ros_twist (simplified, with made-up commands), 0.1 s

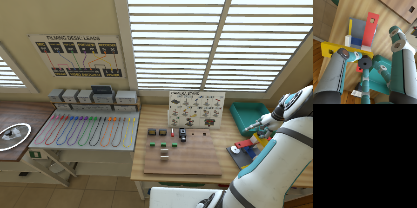R 495 -417 1019, -1 1 -100, 91 -41 -1, 35, tips 0 -25 146, 90 -29 145, 18 18 145, -13 22 146, -94 -30 144. Base. Camera 23 187 1720, 70 3 -71, 4 -100 0

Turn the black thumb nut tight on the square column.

twist: {linear: {x: 0.000, y: 0.001, z: 0.053}, angular: {x: 0.00, y: 0.00, z: 0.00}}
gripper: {position: 0.047}
thumb: {thumb_x: 0.000, thumb_y: 0.000, thumb_z: 0.000}
index: {index_x: 0.068, index_y: -0.021, index_z: -0.046}
middle: {middle_x: -0.002, middle_y: 0.014, middle_z: 0.003}
ring: {ring_x: 0.000, ring_y: 0.000, ring_z: 0.000}
little: {little_x: -0.062, little_y: -0.021, little_z: -0.046}
cmd_vel: {linear: {x: 0.000, y: 0.000}, angular: {z: 0.00}}
